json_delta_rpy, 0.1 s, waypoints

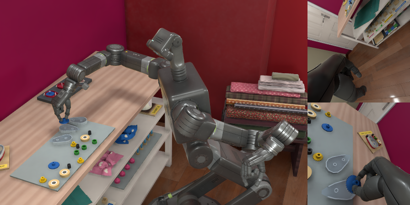R 574 -147 901, 0 1 -100, 84 54 0, 2, tips 15 35 124, 16 61 125, 6 44 66, -10 41 59, -22 41 54. L -121 464 921, 11 40 -91, -97 26 0, 12, tips 15 -27 124, 16 -65 126, 7 -44 74, -10 -40 66, -21 -39 59. Base. Camera 401 1533 1941, -13 -85 -51, -99 16 -1

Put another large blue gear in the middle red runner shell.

{"right": {"position": {"x": 2.6, "y": -34.0, "z": 0.1}, "rotation": {"roll": -0.2, "pitch": 0.2, "yaw": -1.1}, "grip": 0.00, "thumb": {"thumb_x": 0.9, "thumb_y": 6.2, "thumb_z": -1.6}, "index": {"index_x": 0.8, "index_y": -5.4, "index_z": -1.6}, "middle": {"middle_x": -0.1, "middle_y": -0.1, "middle_z": 0.8}, "ring": {"ring_x": -0.1, "ring_y": -0.6, "ring_z": 0.6}, "little": {"little_x": 0.5, "little_y": -0.3, "little_z": 0.3}}, "left": {"position": {"x": 0.0, "y": -0.2, "z": 0.2}, "grip": 0.11, "thumb": {"thumb_x": 0.1, "thumb_y": 0.0, "thumb_z": 0.0}, "index": {"index_x": -0.1, "index_y": 0.0, "index_z": 0.0}, "middle": {"middle_x": 0.0, "middle_y": 0.1, "middle_z": -0.6}, "ring": {"ring_x": 0.0, "ring_y": 0.0, "ring_z": 0.1}, "little": {"little_x": 0.6, "little_y": -0.1, "little_z": -0.6}}}
